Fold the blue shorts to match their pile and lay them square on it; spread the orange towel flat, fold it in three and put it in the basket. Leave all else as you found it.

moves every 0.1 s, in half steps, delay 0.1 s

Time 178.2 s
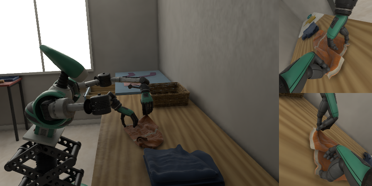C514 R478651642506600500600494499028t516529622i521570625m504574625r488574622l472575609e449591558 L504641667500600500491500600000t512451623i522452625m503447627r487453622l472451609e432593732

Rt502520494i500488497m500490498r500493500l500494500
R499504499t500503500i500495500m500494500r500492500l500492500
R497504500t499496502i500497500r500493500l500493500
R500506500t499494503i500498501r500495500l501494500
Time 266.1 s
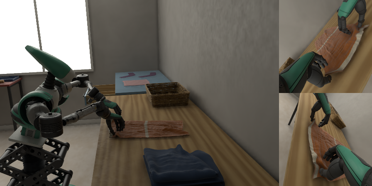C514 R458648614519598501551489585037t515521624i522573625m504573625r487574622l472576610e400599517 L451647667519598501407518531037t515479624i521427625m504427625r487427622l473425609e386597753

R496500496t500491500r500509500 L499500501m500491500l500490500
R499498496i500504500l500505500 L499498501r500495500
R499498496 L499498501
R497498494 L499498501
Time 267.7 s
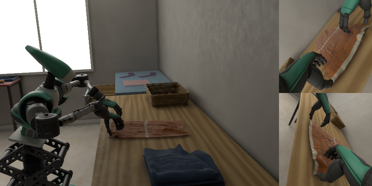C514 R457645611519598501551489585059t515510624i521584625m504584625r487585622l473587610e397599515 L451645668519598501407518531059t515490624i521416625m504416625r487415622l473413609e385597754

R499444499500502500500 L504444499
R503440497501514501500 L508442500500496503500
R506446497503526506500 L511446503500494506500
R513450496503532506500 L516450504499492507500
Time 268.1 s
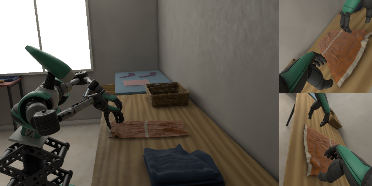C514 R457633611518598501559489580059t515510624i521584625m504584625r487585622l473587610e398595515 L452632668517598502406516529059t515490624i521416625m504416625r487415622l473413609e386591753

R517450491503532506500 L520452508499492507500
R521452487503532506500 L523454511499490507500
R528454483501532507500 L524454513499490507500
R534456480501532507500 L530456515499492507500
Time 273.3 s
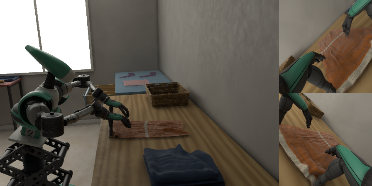C514 R464647614521597512585476547096t515489624i521600626m504605625r487605621l472600605e402600517 L460647666523597494406524524096t515511624i521396625m504396626r487395622l472397603e388598752

R499506499
hold
L500500500
hold
R500502500
L500500500t501500500
L500502500
hold
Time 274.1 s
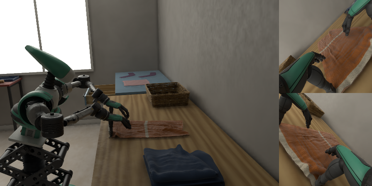C514 R464648614521597512585476547096t515490624i521600626m504605625r487605621l472600605e401600517 L460648666523597494406524524096t515511624i521396625m504396626r487395622l472397603e389599752

Rt500499500 L501504499
hold
L500502500
R499504499
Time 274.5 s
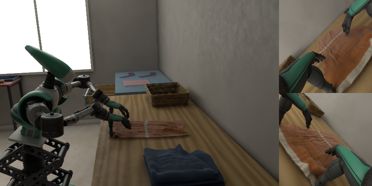C514 R464648614521597511585476547096t515490624i521600626m504605625r487605621l472600605e401600517 L460648666523597494406524524096t515511623i521396625m504396626r487395622l472397603e389599752

R497504497
R493502496 L500502503t501499500
R489504492 L499502504
R487504490 L499502504
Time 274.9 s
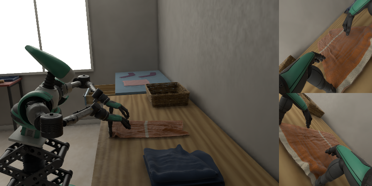C514 R463648613521597511585476547096t515491624i521600626m504605625r487605621l472600605e400600517 L460648666523597494406524524096t516511623i521396625m504396626r487395622l472397603e388599752

R484504490t501497499 L499502504t500499500
R483506489 L499502504
R483506489 L497502506
R484506490t500496499 Lt498500500
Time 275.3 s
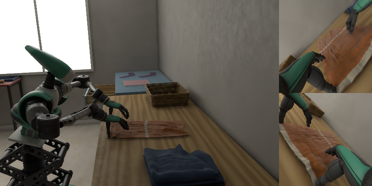C514 R460648611521597511585476547096t515492624i521600626m504605625r487605621l472600605e398601515 L459648667523597494406524524096t517509623i521396625m504396626r487395622l472397603e388599753

R487506490t500495499 L499504504t498500499
R490506493 Lt498499500
R493506496t500495498 L500502503t498497500
Rt500495498 Lt497497501
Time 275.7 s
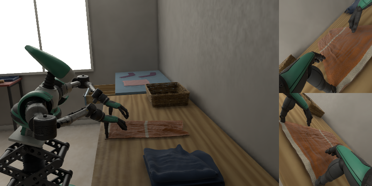C514 R458648610521597511585476547096t515491624i521600626m504605625r487605621l472600605e395601513 L459648668523597494406524524096t517508623i521396625m504396626r487395622l472397603e387599753

hold
Rt501495498
Lt498499500
hold
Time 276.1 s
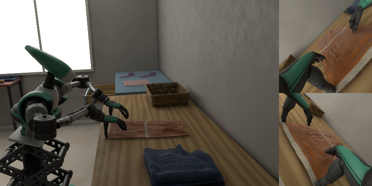C514 R458648609521597511585476547096t515489622i521600626m504605625r487605621l472600604e395601513 L459648668523597494406524524096t516507624i521396625m504396626r487395622l472397603e387599753

Rt502498500
Rt502499500 Lt498499500
Rt502501500
Rt502501500
Rt502502500
Rt504503501
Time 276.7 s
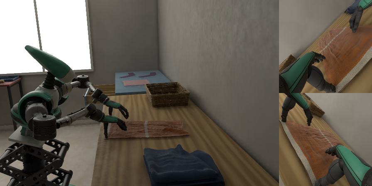C514 R458648609521597511585476547096t516490623i521600626m504605625r487605621l472600604e395601513 L459648668523597494406524524096t515507624i521396625m504396626r487395622l472397603e387599753

Rt503504501
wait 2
Rt502502500
L501500501
R501492501 L501490501
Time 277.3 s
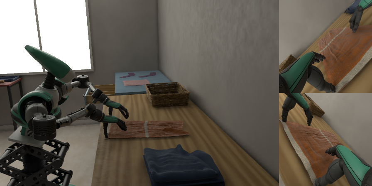C514 R458648609521597511585477547095t517492623i521600626m504605625r487605621l472601604e394601513 L459648668523597494406524524096t515506624i521396625m504396626r487395622l472397603e387599753

R503476500 L504474501501500499500t499500500
R513458501 L511456500t500501500
R524444501501502499500t498498501 L523444497t501503500
R545446502t497497501 L545446497t501504500
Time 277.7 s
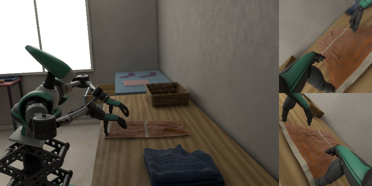C514 R459644609521597512585476547094t519493623i521600626m504605625r487605621l472601604e395600513 L460644668523597494406524524096t514507624i521396625m504396626r487395622l472397603e387598753

R566456504500504500500 L566456495
R578470504499512504500t498499500 L579470494500498506500
R579482505497520509500 L579482494501494510500e552476459
R581488504497524511500e558482543 L579488494503492511500
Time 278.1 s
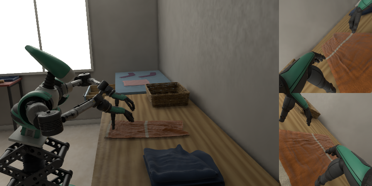C514 R471635610520597510587477543096t516490624i521600626m504605625r487605621l472601604e402597518 L472635667522597495405523523096t515511624i521396625m504396626r487395622l472397603e393594749

R582492502497524511500l500502499e558478552 L581488495503492511500
R586492501497524511500 L583490495503492511500
R588494499497524511500 L586490495501494510500
R589496498497524511500 L586496495501494510500
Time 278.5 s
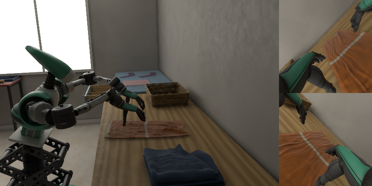C514 R490633611512599505596487526096t515490624i521600626m504605625r487605621l472603603e416593531 L491632666512599498402512518096t515510624i521396625m504396626r487395622l472397603e407590736

R592496498496524510500 L589496495501492510500
R591498499496524510500 L588498496503492511500
R585498497497522509500e540490573 L582498497501494510500e545498420
R569498498497516506500e532490562 L566498498501496507500e533498429
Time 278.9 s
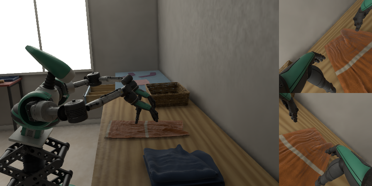C514 R506632610504600502599495512096t515490624i521600626m504605625r487605621l472603603e424592542 L507632666505600499401505514096t515510624i521396625m504396626r487395622l472397603e415590724

R554496497497512503500 L549498498501496504500e524500442
R530500498 L528498500
R510500499500504500500 L511498500
R500500500
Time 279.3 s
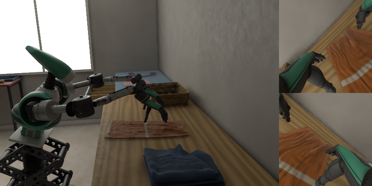C514 R518632610500600500600500503096t515490624i521600626m504605625r487605621l472603603e429591553 L518631666500600500401500511096t515510624i521396625m504396626r487395622l472397603e421590712

hold
hold
hold
L500500500
R501500499
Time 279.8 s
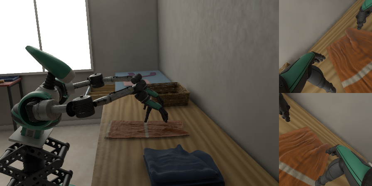C514 R518632610500600500600500502096t515490624i521600626m504605625r487605621l472603603e429591553 L518631666500600500401500511096t515510624i521396625m504396626r487395622l472397603e421590712

hold
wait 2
B501500500
B504498499
B510495499
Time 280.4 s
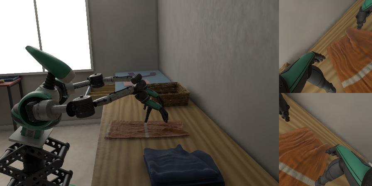C514 R518632610501600500600499502096t515490624i521600626m504605625r487605621l472603603e430591553 L518631666501600500401501511096t515510624i521396625m504396626r487395622l472397603e421590712

B517492498
B522490498
B526488497
B529487497
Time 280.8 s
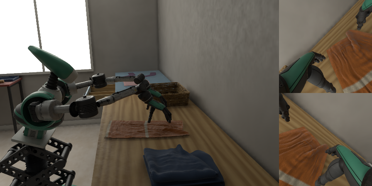C514 R524632607501600500600499502096t515490624i521600626m504605625r487605621l472603603e435591550 L524631662501600500401501512096t515510624i521396625m504396626r487395622l472397603e427590709

B531486496
B531486496
B530487496
B528488497
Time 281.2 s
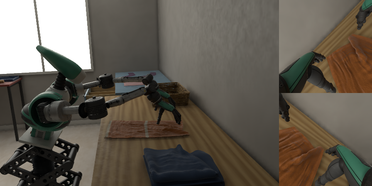C514 R537632600501600500600499501096t515490624i521600626m504605625r487605621l472603603e447591544 L538631656500600500401500513096t515510624i521396625m504396626r487395622l472397603e441590704

B524489497
B519491498
B513494498
B508497499
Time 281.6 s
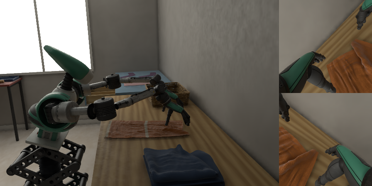C514 R548633594500600501600500500096t515490624i521600626m504605625r487605621l472603603e457591540 L549632650500600500401500513096t515510624i521396625m504396626r487395622l472397603e452590699

hold
hold
hold
hold
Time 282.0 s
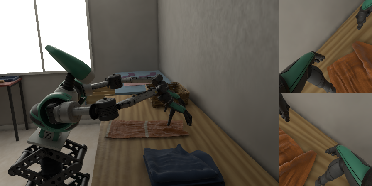C514 R549632594500600500600500500096t515490624i521600626m504605625r487605621l472603603e459591539 L551632649500600500401500514096t515510624i521396625m504396626r487395622l472397603e454590698

hold
hold
hold
hold
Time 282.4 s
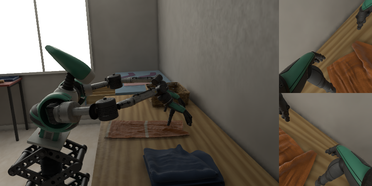C514 R549632594500600500600500500096t515490624i521600626m504605625r487605621l472603603e459591539 L550632649500600500401500514096t515510624i521396625m504396626r487395622l472397603e454590698

R497504506 L496504504
R497510511500498500500 L490512510
R496520518 L485522516
R494524520500496500500 L483528517
R494532520499496501500 L483534517
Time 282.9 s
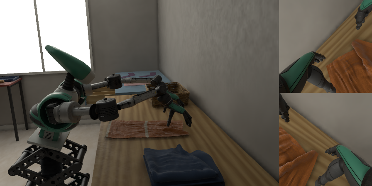C514 R549634596500600501600500501096t515490624i521600626m504605625r487605621l472603603e459592540 L549634651501600500401501514096t515510624i521396625m504396626r487395622l472397603e453591701

R494536517499494501500 L485538516500502500500
R496540513 L489540511
R499540507500496500500 L494542506
R499540501 L497542503
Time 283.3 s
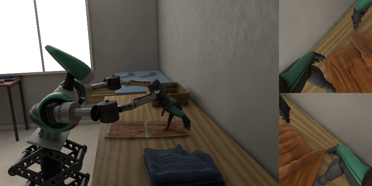C514 R548643599500600500600500504096t515490624i521600626m504605625r487605621l472603603e460596541 L546643654501600500401501515096t515510624i521396625m504396626r487395622l472397603e451596707

R500536500 L500538500
R499530499 L500530500
R500520500 L500520500
R500510500 Le501496499
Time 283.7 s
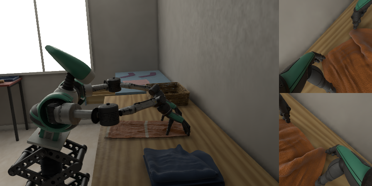C514 R548650599500600500600500505096t515490624i521600626m504605625r487605621l472603603e460599541 L546650655501600500401501515096t515510624i521396625m504396626r487395622l472397603e452599707

Re500494500 L499502501
R497502500i500505499
Ri500505498
Ri500505498
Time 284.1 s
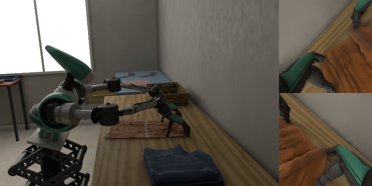C514 R548651600500600500600500505096t515490624i521603625m504605625r487605621l472603603e460598541 L546651655501600500401501515096t515510624i521396625m504396626r487395622l472397603e452598708

hold
L500500500
R500500500i500501500 L500502500
R500502500 L499504499
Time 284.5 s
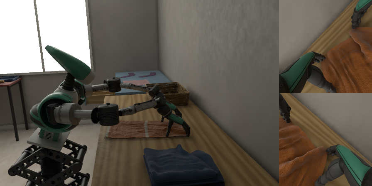C514 R548651600500600500600500505096t515490624i521606624m504605625r487605621l472603603e460598541 L546651655501600500401501515096t515510624i521396625m504396626r487395622l472397603e452598707

Ri500499500 L499504499
L500504500
R500502500i500498501
Rt501500500
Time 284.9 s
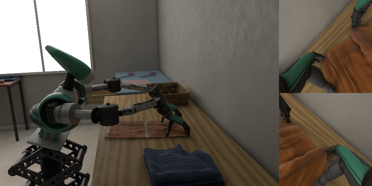C514 R548651600500600500600500505096t515489624i521606624m504605625r487605621l472603603e460598541 L546651655501600500401501515096t515510624i521396625m504396625r487395622l472397603e452598708

R501502499 L500502503
R500504497500502500500i500498500 L499504507500498503500
R499504496500504500500i500498500 L500504511500496503500
R499502496500504500500 L500502514
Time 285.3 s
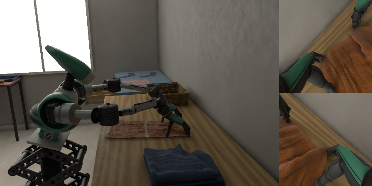C514 R548651599500600500600500504096t515489623i521605624m504605625r487605621l472603603e460598541 L546651655501600500401501514096t515511624i521396625m504395625r487395622l472397603e452598708

R500502494500504500500i500498501 L502504518500496500500m500501500
R500504494500504500500i500497501 L500504520500494500500
R500504492500504500500t499501500i500495501 L500504523501492501500
R500502492499506501500i499494501 L500502523501494501500m499501500
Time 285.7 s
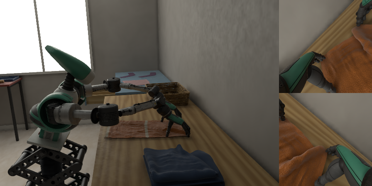C514 R548651599500600500600500502096t516489623i521604625m504605625r487605621l472603603e460598540 L546652658501600500401501511096t515511624i521396625m505395625r487395622l472397603e451599709

R500502492499506501500i499494502 L502504521500494503500i500501500
R500504494i499494502 L500504520500494503500
R499504493500504500500t499501500i499494502 L500504520501494501500
L500504517
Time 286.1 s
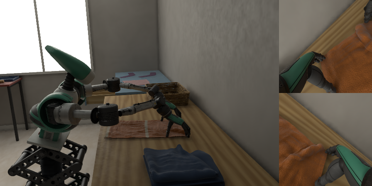C514 R548651597500600500600500499096t516490623i521599626m504605625r487605621l472603603e460598540 L546652662500600500400500507096t515511624i521396625m504395625r487395622l472397603e450599711

R499504496499504501500 L500504514500496500500
L500504511
R500506497i500498500 L500504508500498503500m499501501
Rt499502500 Lt498499500i499502500
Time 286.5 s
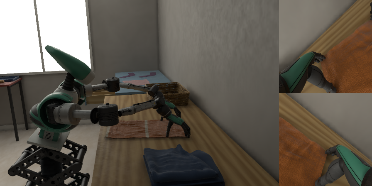C514 R548651597501600500600499496096t515490623i521597627m504605625r487605621l472603603e460598540 L546652664501600500400501505096t516511624i521396625m504395625r487395622l472397603e449599712

Rt499504500i500499500 Li499503501
R499504499i499500500 Li499504501
Ri499499500 Lt499500500i500505501
Li500505501
Li500505501
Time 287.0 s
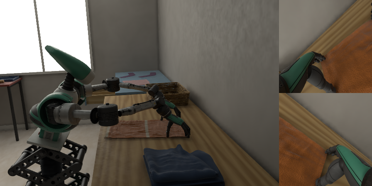C514 R548651596501600500600499496093t515493623i521598626m504605625r487605621l472603603e460598540 L546651665501600500400501505096t515510624i520401625m504396625r487395622l472397603e449599712

Rt500501501 Li500506502
Li500506502
Rt500501500i499497500
Ri499497501 Li500505501
Ri499497501
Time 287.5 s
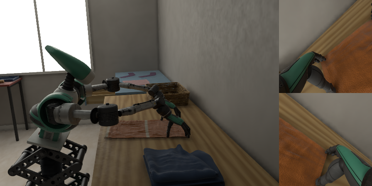C514 R548651596500600500600499496092t515494624i521597626m504605625r487605621l472603603e460598540 L546651665501600500400501505096t514510624i520403627m504396626r487395622l472397603e449599712

Ri499496501 Lt501500500
Rt501500500 Li500503500
hold
Lm499499499
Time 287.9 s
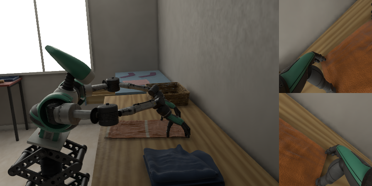C514 R548651596501600500600499496092t515494623i521596627m504605625r487605621l472603603e460598540 L546651665501600500400501505096t515511623i520403626m504397626r487395622l472397603e449599712

L499504501
R499496499i499498500 L499496501
R499486499t500510503i500497501m500497500r500496500l500498501 L499486501t500494501i500505501m500504500r500503500l500502501
R500472500t499514502i500495499m500491500r500490500l500493503 L499472501t500488501i500507500m501510501r500508500l500507503
R501460501t499514501i501494499m500488500r500487500l500492504 L500460500500498500500t500486501i500507499m501513501r500511500l501508504
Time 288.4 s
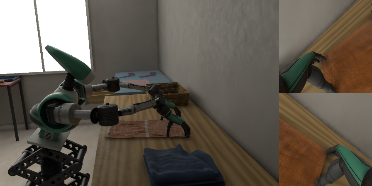C514 R548649596500600500600500496085t516499625i520594627m504603625r488602621l472601604e460597539 L546650665500600500400500504089t515507624i521407627m503399625r487397622l472399604e449598712

R503454506t499507499m500488500r500487500 L503452497t500489500i501505499m500512500r500511500
R506452508501498501500t500506499i500493499m500488500r500487500l501493503 L507452493500498500500t500490500i500507499m500511500r500511500l500506503
R510452513t500501499i500492499m500488500r500495500l501490502 L513452490501496501500t500500499i500499500m500500499r500509500l500509502
R513456515500498500500t500503500i500497500m500495500r500495500l500490501e506478525 L518454487t500486499i500507499m500503499r500508500l500510502e511476469
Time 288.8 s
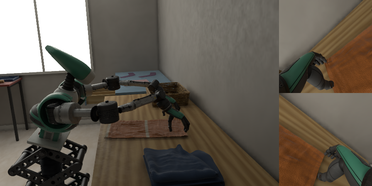C514 R549640597499600500600501497060t515511625i521585626m504586625r488585621l473592608e460594542 L547640664500600500400500503062t515492625i521416626m504414625r487412622l472408608e450594710

R516458521500496500500t500499500i500499500m501500500r500496500l500495500 L521456484500498500500t500499500i500503500m500503500r500501500l500503500e512476465
R517464520t501514499i500493500m500497500l500498500 L520460486500498500500t500496500i500504500m500505501r500504500l500503500
R514474517t500501500i500497500m500497500l500499500 L515474487m500505500
R511482514t500507499i500495499m500496499 L513480490500498500500t500488499i500506500m500502500
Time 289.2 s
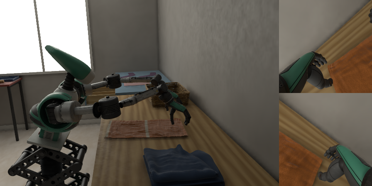C514 R552632601499600500600501499048t515517624i521579625m504582625r488581621l473583609e462591548 L551632662499600500400499501054t515487624i521419626m504417625r487417622l473416609e453590703

Rt499495500i500502500m500499500 Lt501476496i500513498m500504499
R500496503 L501496499t500503500i500499500m500501500
Rm500501500 L500500500
hold
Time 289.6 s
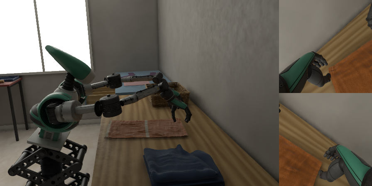C514 R553630603499600500600501499051t515514624i521580625m504580625r488581621l473583609e462590550 L552630661499600500400499500040t516478624i521424625m504420625r487419622l473417609e453590701

hold
Lt500501500
hold
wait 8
R501506499t500504500i500497500m500497500r500497500l500497500 L501506501t500497500i500503500m500503500r500504500l500503500
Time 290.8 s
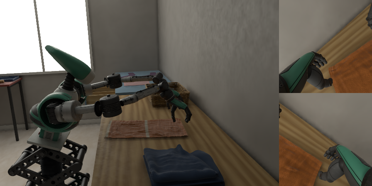C514 R553630603499600500600501499052t515513624i521580625m504580625r488581621l473583609e462590550 L552630661499600500400499500052t515487624i521420626m504420625r487419622l473417609e453590701

R506514497500498497500t501505500m500499500 L503514500500500497500t500492500i500504500m500502500l500504500
R508524494t501516498i500492499m500496500 L506524500500500494500t500498500i500502500r500502500l500501500
R510532493500500494500t500502500i500499500m500499500 L507532501500500494500t500493499i500505499m500502500l500501500
R508538494500500494500t500496500m500499500 L507538501500500494500t500502500i500500499m500501500
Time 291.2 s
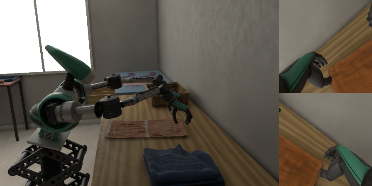C514 R554634602501600500600499500037t515523623i521574625m504577625r488578621l473580609e462592549 L553634661502600500400502500044t515482624i521423626m504422625r487422622l473420609e453591701

R507542496500498494500 L506542500500500494500i500499500
R504544496500500494500 L504544501499500493500
R501544499500500494500 L501546501t500501500
R500540500e500512494 L500542500500500497500
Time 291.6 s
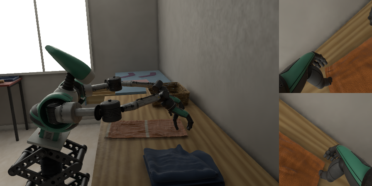C514 R556643601505600500600495500045t515517624i521577625m504577625r488578621l473580609e462596547 L555643661506600500400506500045t515483624i521423625m504423625r487422622l473420609e453596703

R500536500e500508497 L500536500e500510500
R499528499 L499528501
R499520499 L500518500
R499510501
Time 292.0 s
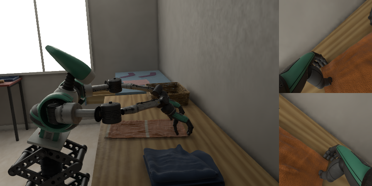C514 R556650601506600500600494500045t515517624i521577625m504577625r488578621l473580609e462599547 L555650661506600500400506500045t515483624i521423625m504423625r487422622l473420609e453599704

R499504501
Rt500500501
hold
hold
R499506499500500503500 L499504499500500506500
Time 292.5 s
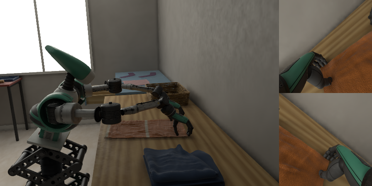C514 R556650601506600500600494500045t515517625i521577625m504577625r488578621l473580609e462599547 L555651661506600500400506500045t515483624i521423625m504423625r487422622l473420609e453599704

R497506500 L499508499500500511500
R497508500500500503500 L499508499
L499508501499500504500
Rt501497500 L499508501
